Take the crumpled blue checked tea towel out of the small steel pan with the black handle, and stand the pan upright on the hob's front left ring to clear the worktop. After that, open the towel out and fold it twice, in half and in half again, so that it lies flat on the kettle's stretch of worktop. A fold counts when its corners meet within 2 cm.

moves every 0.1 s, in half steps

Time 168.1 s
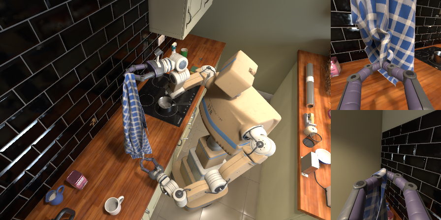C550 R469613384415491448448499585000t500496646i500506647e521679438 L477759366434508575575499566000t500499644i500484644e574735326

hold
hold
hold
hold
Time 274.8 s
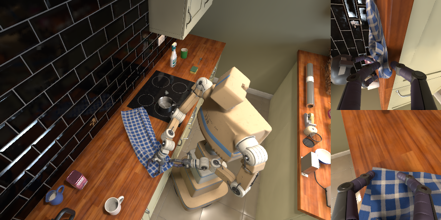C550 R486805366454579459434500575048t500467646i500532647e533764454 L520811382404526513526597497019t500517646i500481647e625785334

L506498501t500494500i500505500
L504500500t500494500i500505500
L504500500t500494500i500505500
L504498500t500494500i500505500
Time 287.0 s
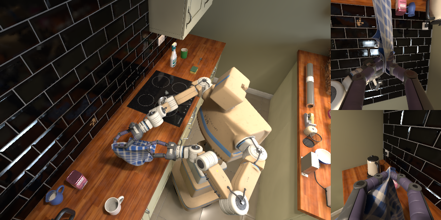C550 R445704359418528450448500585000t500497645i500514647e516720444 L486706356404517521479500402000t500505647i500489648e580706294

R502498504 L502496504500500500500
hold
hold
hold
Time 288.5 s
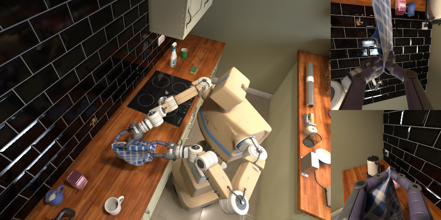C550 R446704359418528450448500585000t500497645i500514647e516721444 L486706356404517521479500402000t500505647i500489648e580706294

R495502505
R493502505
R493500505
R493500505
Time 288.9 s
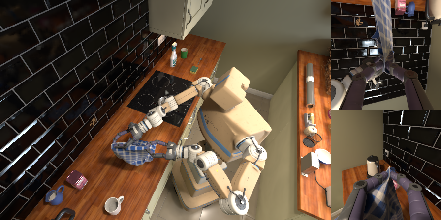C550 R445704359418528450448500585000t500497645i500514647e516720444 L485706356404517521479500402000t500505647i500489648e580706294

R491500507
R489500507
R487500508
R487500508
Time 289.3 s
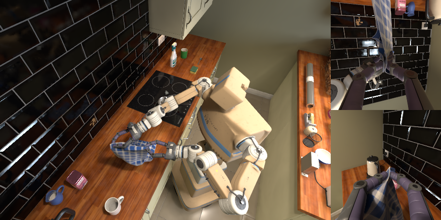C550 R444704359418528450448500585000t500497645i500513647e516720444 L485706356404517521479500402000t500505647i500489648e579706294

R487502508
R487502508
R505498505 L502496504500500500500
hold
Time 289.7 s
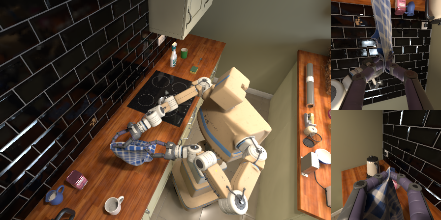C550 R444704359418528450448500585000t500497645i500513646e516719444 L484705356403517520480500402000t500505647i500489648e579706295

R500500504
hold
hold
hold
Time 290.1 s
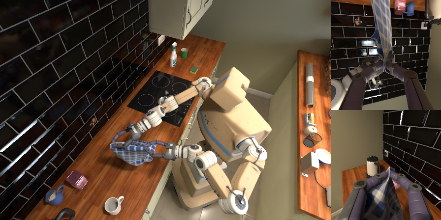C550 R444704359418528450448500585000t500497645i500513646e516719444 L485705356403517520480500402000t500505647i500489648e579706294

hold
hold
hold
hold
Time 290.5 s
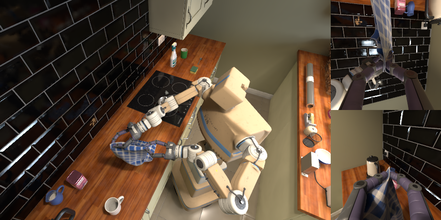C550 R444704359418528450448500585000t500497645i500513646e516719444 L485705356403517520480500402000t500505647i500489648e579706295

R493526507500502500500 L497522508500502498500
R485548508502504500500 L487542510500504498500
R477562509502504498500 L479556511500504496500
R477560509502504498500 L479558511498504496500
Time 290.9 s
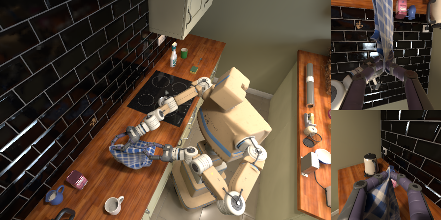C550 R440713360417529452450500587000t500497645i500513646e516723445 L481714357404519522478500402000t500505647i500489648e578711295

R479562511502504498500 L479558513498504496500
R481564510502504498500 L479560513500504496500
R485564512500504498500 L482560514500504496500
R488562518502506498500e501520508 L486562520498506496500
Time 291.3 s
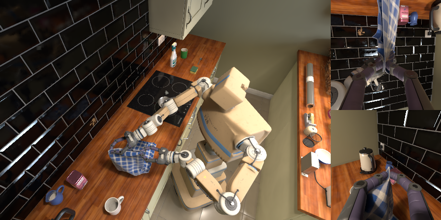C550 R436727362416531455453500588000t500497645i500513646e516728446 L476726359405522524476500403000t500505647i500488648e577719296

R493564525503506496500t500518490i500470484e498522512 L491564527497506494500
R498564534505506491500t500514493i500476489 L496566535497506492500e486526516
R505566542505506489500t500511494i500480491 L503568544497506490500
R510562545504508487500t500514493i500476489 L510564547495506491500
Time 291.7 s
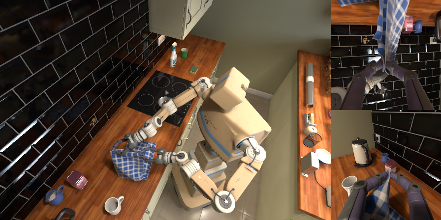C550 R436741368416537460457500590000t500497645i500513647e516735450 L476740366408528527471499404000t500505647i500488648e574724299

R512562549506508487500t500512494i500479491 L512564551493508489500
R512558549506508487500t500514492i500476488 L512560549493508489500
R512558551506510487500t500517491i500472486 L512558551493508489500
R512558551504512487500t500519489i500469483 L513560553493508489500
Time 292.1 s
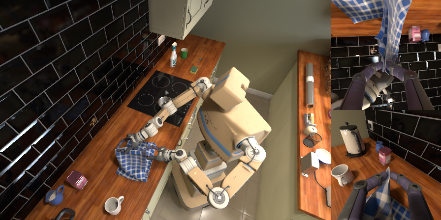C550 R438754378418546467463500593000t500497645i500513647e516743456 L478754376412536530466497406000t500505647i500488648e570729304

R513558553504514487500t500521487i500466480 L515558553491508489500
R512556551504514487500t500520488i500468482e503522522 L514556551490510487500
R512552547504512487500t500516491i500473486 L512550547491510489500
R510550545504510487500t500518489i500469483 L512550545491508489500e478504533
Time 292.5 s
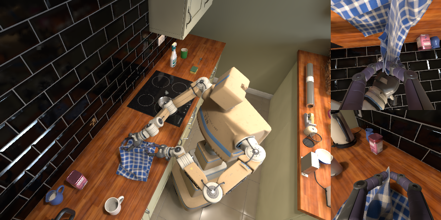C550 R440766389420554476472500596000t500497645i500513647e517750462 L480766386417545533459493409000t500505647i500488648e566733311

R509544541503508490500t500517490i500471484 L511546541491508491500
R509542541503508490500t500512494i500480491 L511544539489510491500
R511544539503508490500t500510495i500481492 L511544539489510491500
R511544537503508492500t500512494i500479491 L511542539491510493500
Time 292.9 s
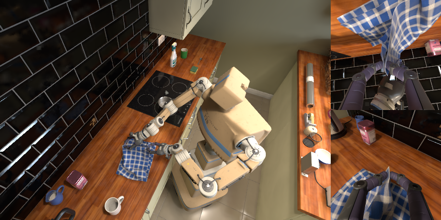C550 R442776397423561481477501597000t500497645i500513647e519755466 L482776394422553535453489412000t500505647i500488648e562734317

R509542537503508492500t500511495i500481492 L511542539491510493500
R509542537503508490500 L511542537491508491500
R508538535503508490500 L510538535491508491500
R507530527503506494500 L510530529493506495500
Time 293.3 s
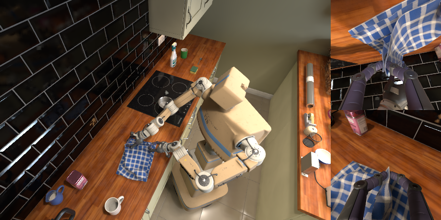C550 R444785404426566487483500598000t500497645i500513647e521759469 L483785402428559536447487416000t500505647i500488648e560736324

R506518517501504496500 L508518517496504497500
L507506505498502498500
Rt500512494i500479491 L504498500
Rt500511495i500481492
Rt500513493i500478489
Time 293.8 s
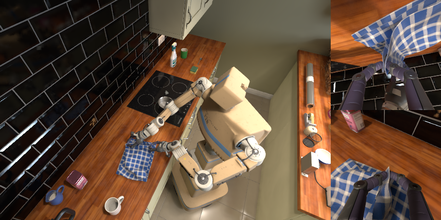C550 R444787406427567488484500599000t500496646i500513647e522760470 L484787403429560536446486417000t500505647i500488648e559737327

Rt500511494i500480491
R502502504i500481492 L504502503
R505514511500504498500 L505512511496504499500
R508524519501506496500 L506522519493506495500
R509526523501506494500 L507526521493506495500
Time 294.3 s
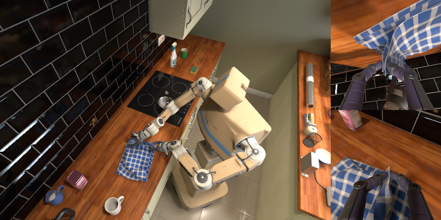C550 R445790408428568490486500599000t500496645i500513647e523761471 L484790405431562536444485418000t500505647i500488648e558738329

R509528523501506494500 L507528523493506495500
R509528523501506494500 L507528521493506495500
R509526521501506494500 L507526521493504495500
R509524521501506494500 L507526521494504497500
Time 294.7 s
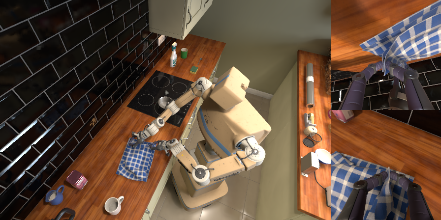C550 R446797413431572493490500600000t500496645i500513647e524764473 L485796410434566536441484421000t500505647i500488648e557739335

R508520517501504496500 L506520517494504497500
hold
hold
hold
hold
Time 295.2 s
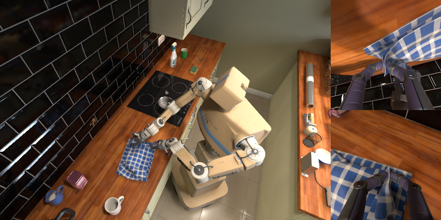C550 R447800415432573495492500600000t500496645i500513647e525765474 L486799412436568535439482423000t500505647i500488648e557740338

hold
R504496498 L504496498
R503496496 L503496496
hold
hold
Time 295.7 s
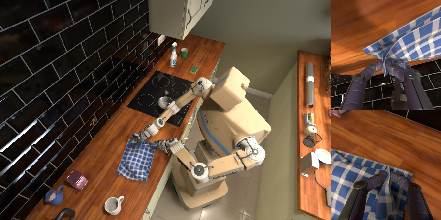C550 R447800414432573495492500600000t500496645i500513647e525764474 L486799412436568535439482423000t500505647i500488648e557740338

L504498500
R502498502
R503502508500502498500 L502504504
R502506514 L501508510498500498500
R500510518500502500500 L502512514
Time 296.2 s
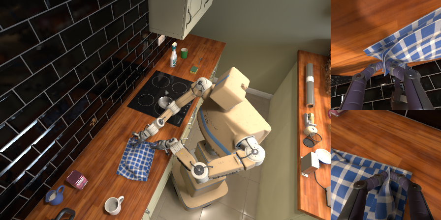C550 R447801416433574495493500600000t500496645i500513647e526765474 L486801413436569535439482423000t500505647i500488648e557740339

R500510520500502500500 L502512514498498498500
R502510518500504498500 L502514514
R502508516e497498508 L501512512498498498500
R500510516 L501512510498498498500
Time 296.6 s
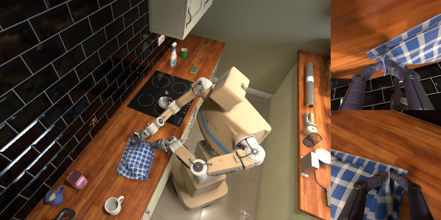C550 R447803420433574496495500600000t500496645i500513647e526766477 L485804416437570533440482422000t500505647i500488648e556741344

R500508518500502500500 L501512510498498498500
R501504512 L503508508
R502500504
hold
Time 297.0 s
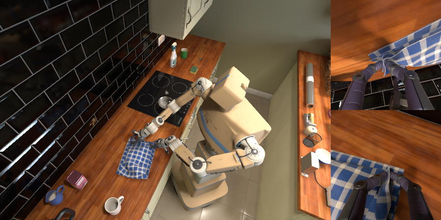C550 R446805422433574497496500600000t500496645i500513647e526766479 L485806417437571532440482422000t500505647i500488648e556742347

hold
R503478490500496504500 L501478488504498503500
R501460478501492506500 L499460478507496505500e500486464
R498448470499492508500 L500450470509494507500e499482458
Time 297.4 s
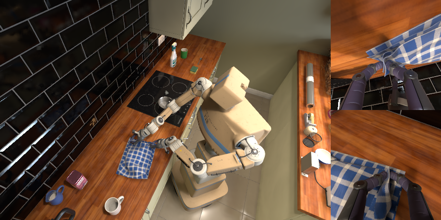C550 R446802420432573495493500600000t500496645i500513647e526766478 L485802415435569532442482421000t500505647i500488648e556741343

R498446468499490508500 L500448468511494507500
R500446470499490508500 L498448468511494507500
R500446470499490508500 L498448470511494509500
R500446468499490510500 L498448470509494509500
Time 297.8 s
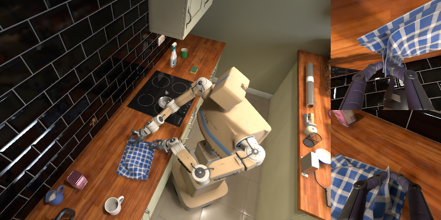C550 R445791413428569490486500599000t500496645i500513647e524763476 L484792409430563534446486417000t500505647i500488648e557738334

R498446468499490510500 L498448468509494509500
R498442466497488510500 L498444464509494509500
R497438462495488511500 L497440460511492509500
R496434454496486513500 L497434456511492509500
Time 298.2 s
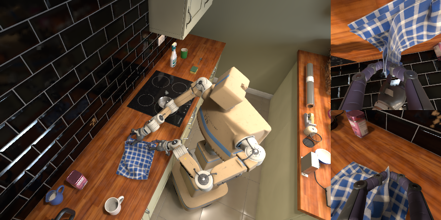C550 R444779406424563483478501598000t500496645i500513647e521760473 L482781402425556535451489414000t500505647i500488648e559736325

R494428448496486515500 L494428450509492511500
R494426448494484517500 L494426448510490513500
R493424446494484517500e483468476 L494426448512490513500e517476458
R494426448494484515500e483466476 L494426448512490513500
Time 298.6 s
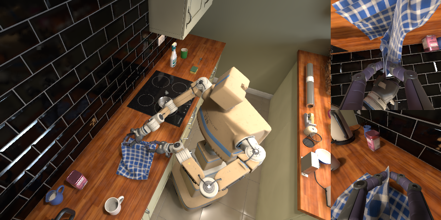C550 R442765395420554472467501595000t500496645i500513647e518755469 L481766391418547534458492410000t500505647i500488648e563732315

R492424449494484515500 L493424446510490513500
R493426446494484515500 L494426448510490513500
R493426446494484515500 L494428448509492511500
R493430446494484515500 L491432447509492511500
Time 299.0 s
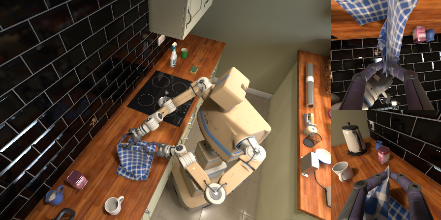C550 R440749383419544461457501590000t500496645i500513647e516748463 L478751380413537531465495407000t500505647i500488648e567727307

R491436447494486515500 L491436445507492509500
R491442445492488513500 L491440443505494509500
R491446443492488513500t500512494i500480491 L493444440505494507500
R491446441492488513500t500515492i500476488e499452462 L490444439505494507500
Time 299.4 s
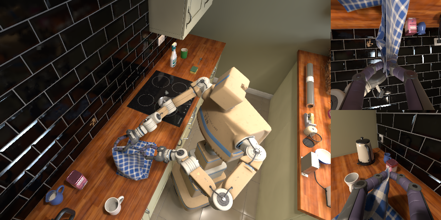C550 R437737371419534452449500586000t500496645i500513647e515740455 L476738367409530529469498405000t500505647i500488648e572723301

R493446440492488513500t500517491i500473486e501446460 L490446439505494507500
R493448442492488513500t500519489i500469483 L490448439505494509500
R493456444491488511500t500521487i500466480 L493454442505494507500
R493480457493490509500t500523485i500464477 L494476452
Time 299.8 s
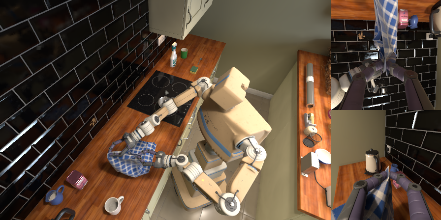C550 R435727357421524443442500581000t500497645i500513647e516730447 L473728354406524526473500404000t500505647i500488648e578720295

R494506470497494506500 L494504467500498502500
R498526484498496502500 L496526482500498500500e509510493
R499534494t500518489i500471484 L499534494500498498500e502510500
R502536502t500512494i500479491 L500534500e500516502
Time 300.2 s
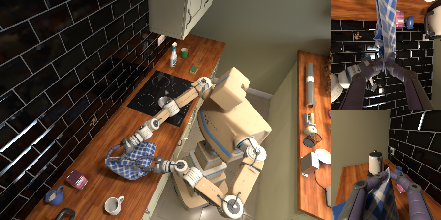C550 R433731352423522440439500579000t500497645i500513647e519728442 L472732349406525525475500403000t500505647i500488648e580722294

R502532504502500500500t500511495i500482492 L500530500500500498500e499516504
R504518503 L502520500e500512502
R504506503 Le498504502
hold
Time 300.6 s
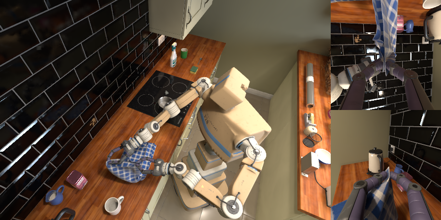C550 R433736351423522441439500579000t500496646i500513647e520729441 L472737348406525525475500403000t500505647i500488648e581724294

hold
hold
hold
L502496504
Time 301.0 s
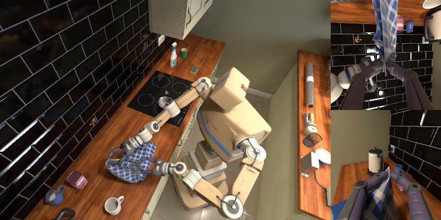C550 R433736351423522441439500579000t500496646i500513647e520729441 L472737348406525525475500403000t500505647i500488648e581724294

L501496506
L501496508
hold
hold
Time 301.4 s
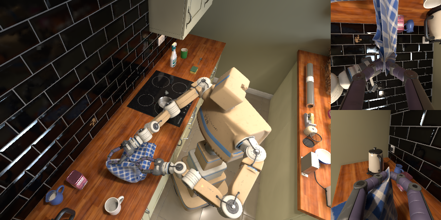C550 R433736351423522441439500579000t500496646i500513647e520729441 L472737349406525525475500403000t500505647i500488648e580724294

hold
hold
hold
hold
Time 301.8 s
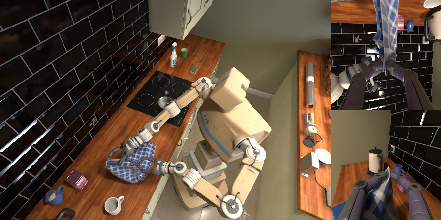C550 R433736351423522441439500579000t500496646i500513647e520729441 L472737349406525525475500403000t500505647i500488648e580724294

R503498510 L503498506498500498500
R501504524501504496500 L498506518498502496500
R499512542503510494500 L494516533497504492500
R499520555505512491500 L493524543497506492500
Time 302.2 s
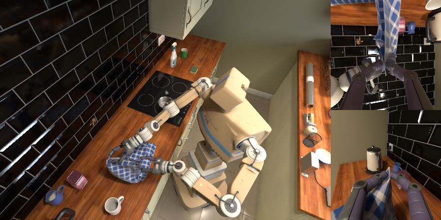C550 R433738355421525444442500581000t500496646i500513647e519732444 L471739352408528526473500404000t500505647i500488648e578723296

R501522558505514491500 L498526547497506492500
R508526564507516489500 L505530556495506493500
R514530565508516487500t500512494i500480491e490528535 L512532561495506495500
R517534568508516485500t500515492i500476488 L516534565493506495500
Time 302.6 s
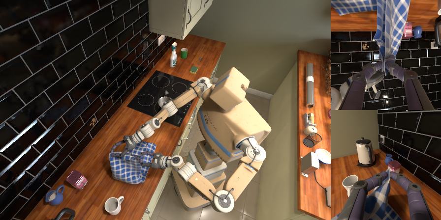C550 R433744367418534453451500587000t500496646i500513647e516740452 L471746362410534529469498405000t500505647i500488648e573725300

R516536567508518485500t500517490i500473485 L516536565493506495500
R516540567508518485500t500519489i500470483 L516540565493506493500
R516542565506516485500t500521487i500466480 L516542563495506491500
R518546564506514487500t500523485i500464477 L516544563495506491500
